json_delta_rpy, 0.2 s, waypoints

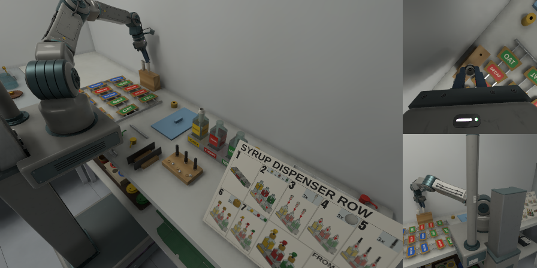R 643 361 182, 19 -17 -97, -67 -74 0, 21. Base. Camera -74 -706 648, 59 49 -64, 67 -74 6

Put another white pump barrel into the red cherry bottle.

{"arm": {"position": {"x": -0.7, "y": -1.0, "z": 45.4}, "rotation": {"roll": 0.2, "pitch": 0.1, "yaw": 0.1}, "grip": 0.00}, "base": {"forward": -0.2, "left": 0.0, "turn_left": 0.0}}
